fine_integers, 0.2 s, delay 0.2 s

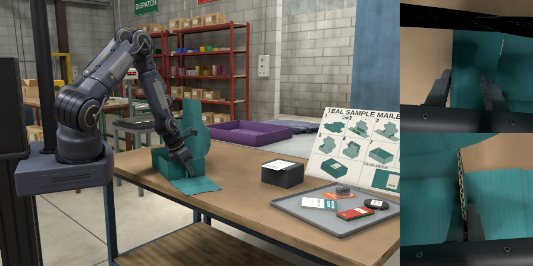R 472 -82 24, 44 1 -90, 2 -100 0, 3. L 449 137 68, 3 -5 -100, 3 -100 5, 41. Base. Camera 21 -1326 443, 36 91 -19, 93 -37 -2
47244,-8192,2380,-30559,-352,-7066,270,44939,13686,6765,30926,436,383,4066,0,0,0

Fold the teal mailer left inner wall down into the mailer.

47222,-8155,2216,-30543,-392,-7097,0,45194,13931,4131,31232,390,3160,3672,19,-1,-2
